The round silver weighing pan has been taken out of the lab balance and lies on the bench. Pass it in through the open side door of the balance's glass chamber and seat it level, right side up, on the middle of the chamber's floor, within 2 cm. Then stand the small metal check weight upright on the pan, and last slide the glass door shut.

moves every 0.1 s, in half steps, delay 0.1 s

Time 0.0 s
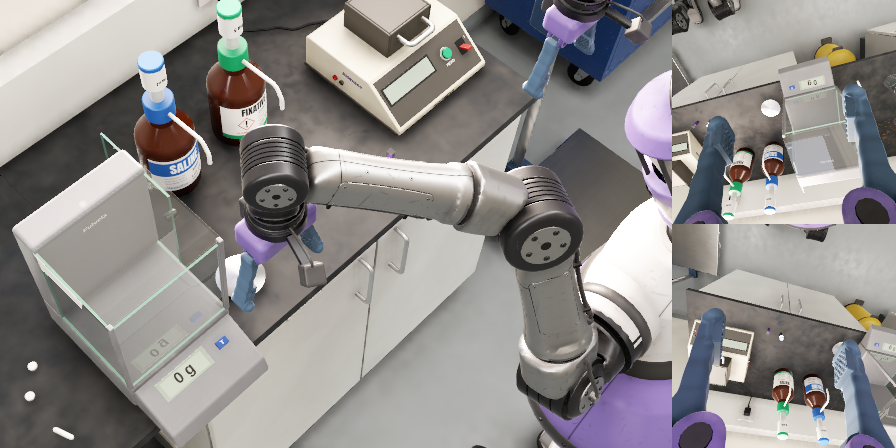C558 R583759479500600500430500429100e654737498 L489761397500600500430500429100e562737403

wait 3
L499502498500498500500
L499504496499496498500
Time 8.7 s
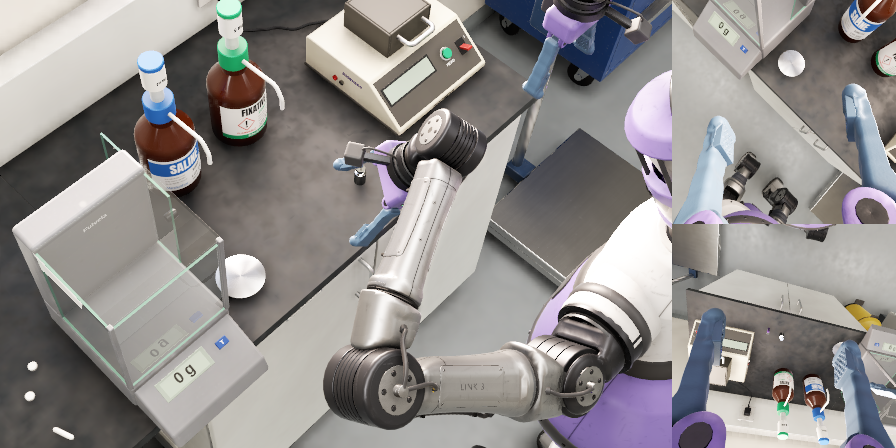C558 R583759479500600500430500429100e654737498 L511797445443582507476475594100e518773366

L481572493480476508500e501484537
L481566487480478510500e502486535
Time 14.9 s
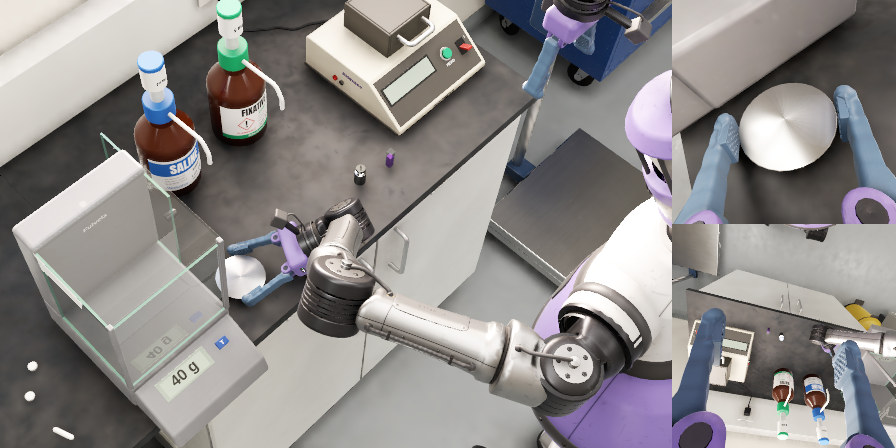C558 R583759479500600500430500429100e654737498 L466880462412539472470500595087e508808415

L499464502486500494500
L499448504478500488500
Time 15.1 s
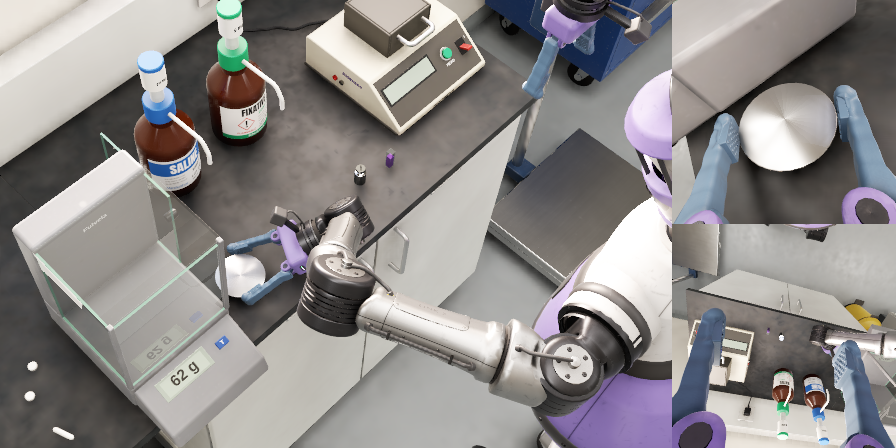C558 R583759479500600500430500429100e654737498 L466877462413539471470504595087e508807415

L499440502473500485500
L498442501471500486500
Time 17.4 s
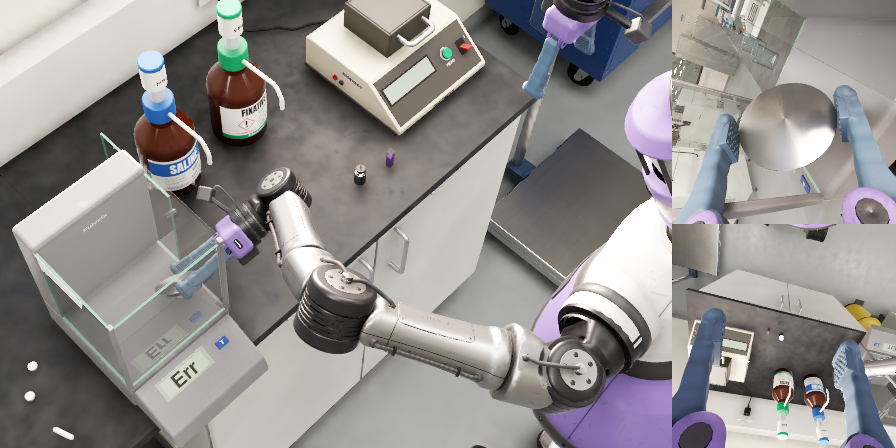C558 R583759478500600500430500429100e654737498 L444849441424533444475565572087e506796402

L483504491522490525500
L488506493522490525500
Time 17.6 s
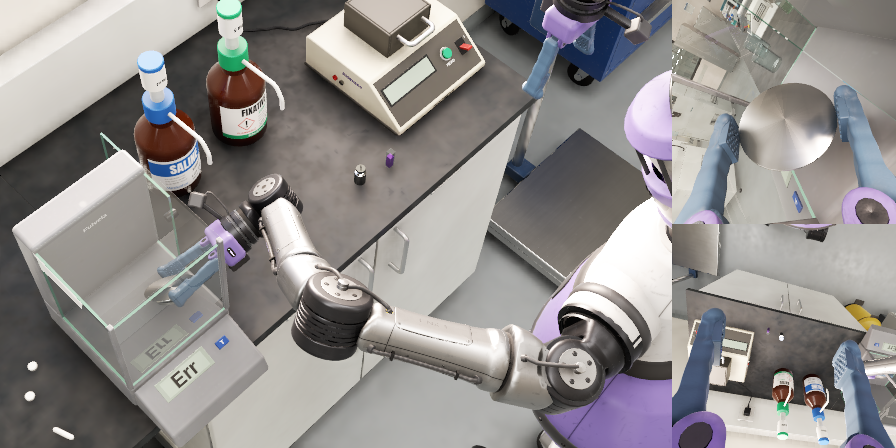C558 R583759478500600500430500429100e654737498 L441849439423530444466556576087e506797402

L490508495524492524500
L493510498524492522500
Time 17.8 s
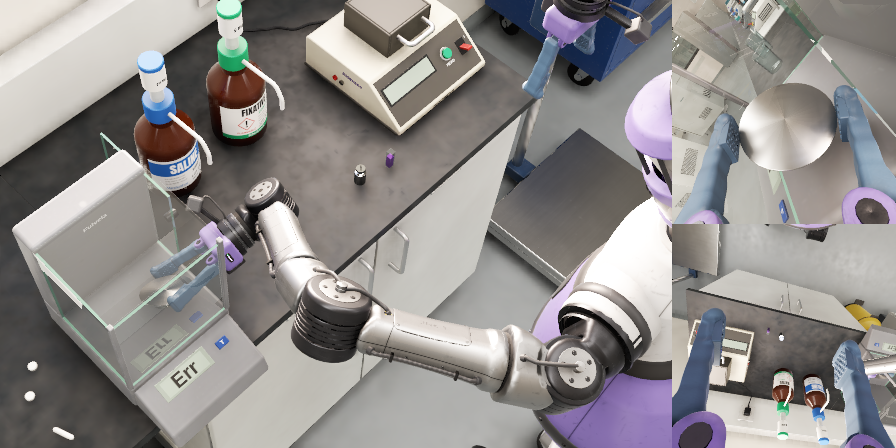C558 R583759479500600500430500429100e654737498 L439850438423527443458546578087e506799402

L495512497525492521500
L496514499527492519500
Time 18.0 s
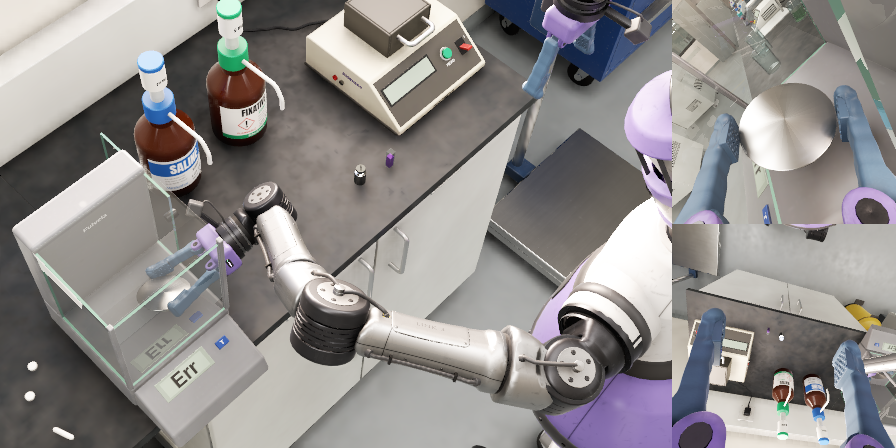C558 R583759479500600500430500429100e654737498 L438851437422526443452534581087e505801401

L493514498529494514500
L491516497531496511500
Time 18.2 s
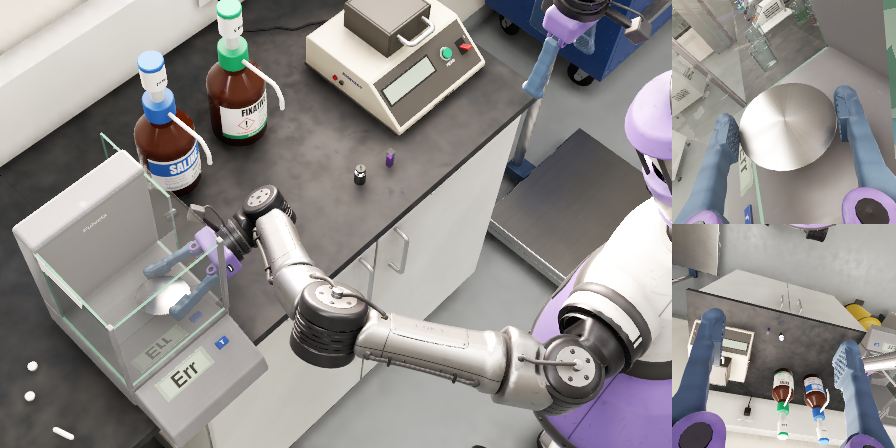C558 R583759479500600500430500429100e654737498 L438852437422526443448522582087e505803401

L483518491529498506500
L473518487527502498500
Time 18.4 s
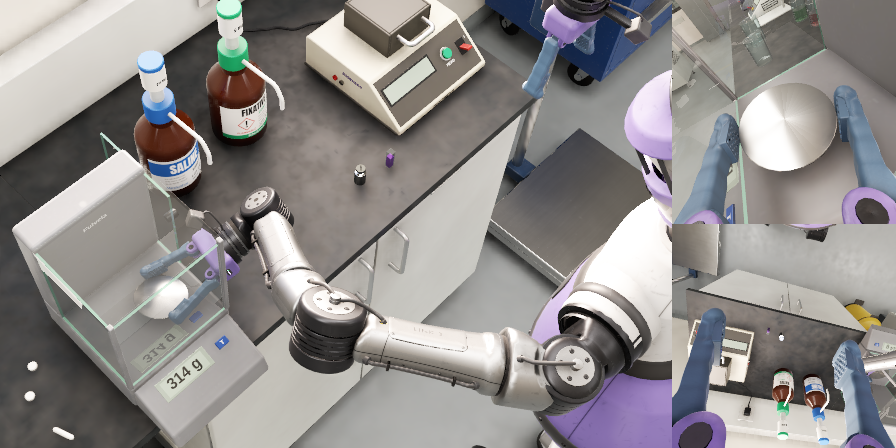C558 R583759479500600500430500429100e654737498 L437854437422529445445510583087e504804399

L472514490520504496500
L479510494511502496500
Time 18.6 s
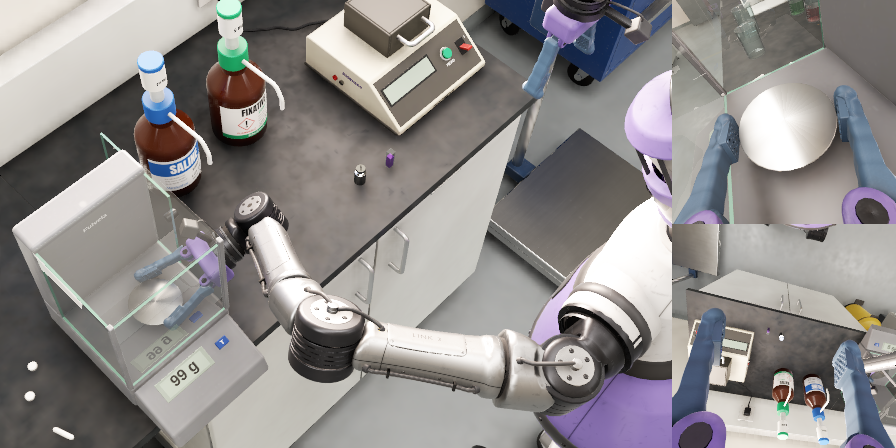C558 R583759479500600500430500429100e654737498 L434856436421535449446501584087e504805396

L489510497506502498500
L498510499
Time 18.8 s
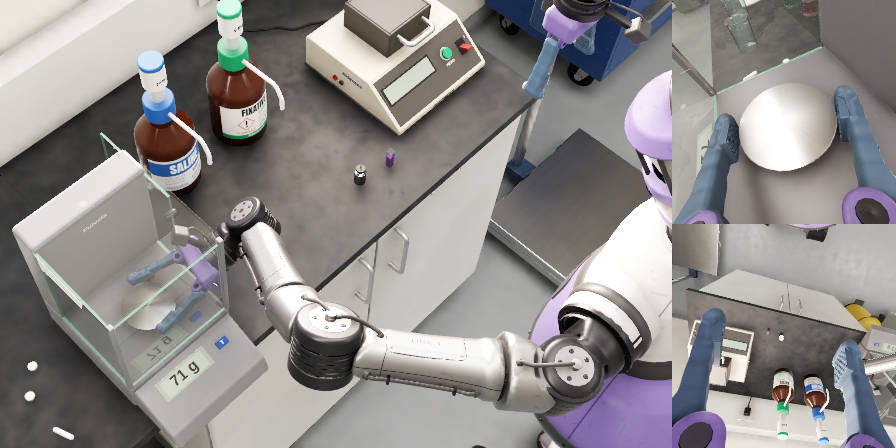C558 R583759478500600500430500429100e654737498 L431858435422538451446498584087e504805394

L500506500
L500502500500500500513
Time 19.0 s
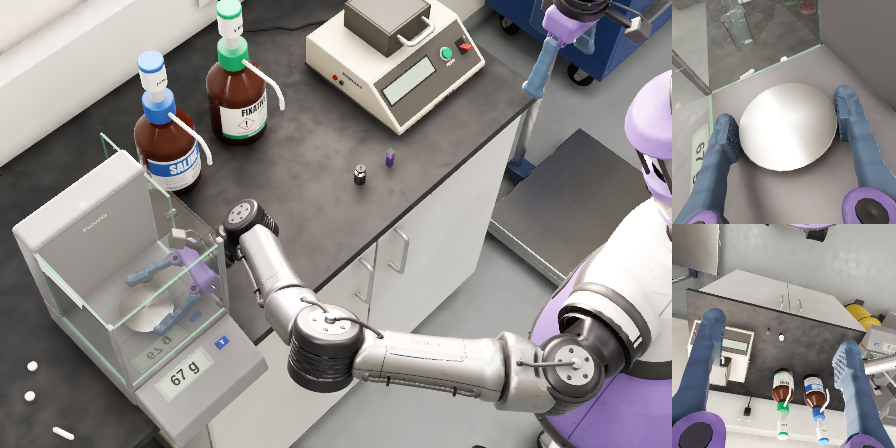C558 R583759479500600500430500429100e654737498 L431859435421539452447497585087e504806394

hold
hold
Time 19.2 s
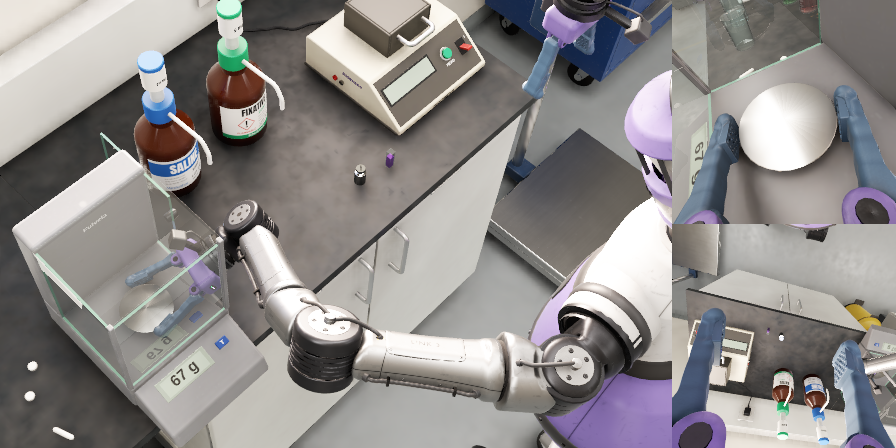C558 R583759479500600500430500429100e654737498 L431859435421539452447497585087e504806394

hold
hold
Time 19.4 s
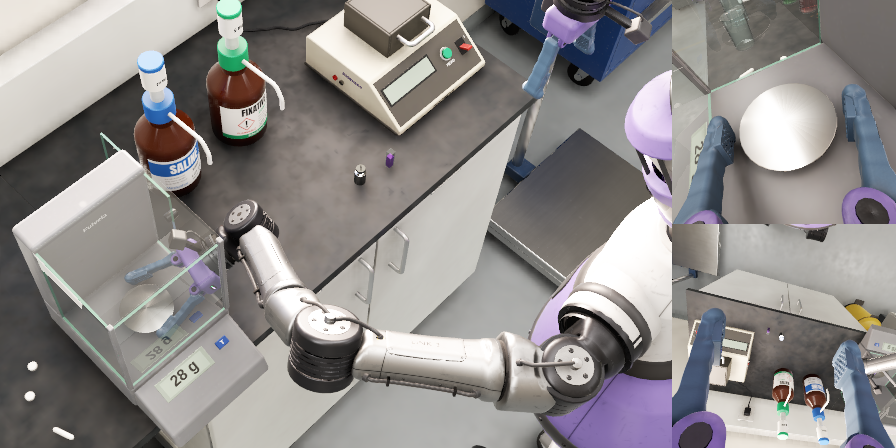C558 R583759479500600500430500429100e654737498 L431859435421539452447497585100e504806394

hold
L507488502
